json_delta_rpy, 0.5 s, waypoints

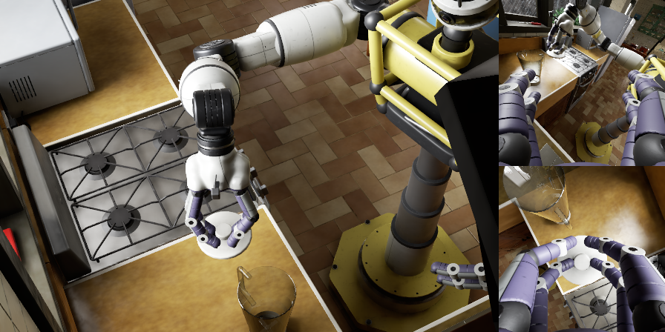R 825 -14 224, 21 30 -93, 80 -59 -1, 14, tips 29 -23 231, 29 17 230, -29 32 234, -29 -32 234. L 464 388 387, 29 -91 -29, -88 -37 28, 202, tips 29 117 235, 29 -117 234, -29 -117 234, -29 117 234. Camera 1277 751 1584, -36 -51 -78, -79 61 -3

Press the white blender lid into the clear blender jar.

{"right": {"position": {"x": 8.7, "y": 59.1, "z": 101.3}, "rotation": {"roll": -0.1, "pitch": -0.2, "yaw": 2.7}, "thumb": {"thumb_x": 0.0, "thumb_y": -0.5, "thumb_z": -0.1}, "index": {"index_x": 0.0, "index_y": 0.1, "index_z": -0.1}, "middle": {"middle_x": 0.0, "middle_y": -15.4, "middle_z": -5.1}, "ring": {"ring_x": 0.0, "ring_y": 15.2, "ring_z": -5.1}}, "left": {"position": {"x": -0.2, "y": 0.0, "z": 0.2}, "rotation": {"roll": -0.1, "pitch": 0.0, "yaw": 0.0}}}
